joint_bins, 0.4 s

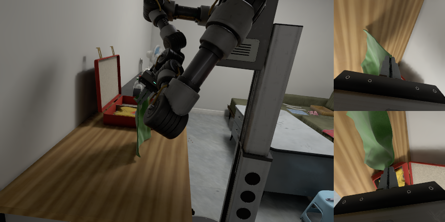R joints 96 -8 -133 134 -76 -50 139, 408 -90 264, 52 11 -84, 84 9 53, 2. L joints 25 24 -67 136 6 -112 159, 389 111 262, 53 1 -85, 85 10 52, 4. Torso joints 944. Base. Camera 135 973 520, 15 -94 -31, -98 -19 10

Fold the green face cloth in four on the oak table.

128 128 128 128 128 128 128 0 128 128 128 128 128 128 128 7 128 128 128 128
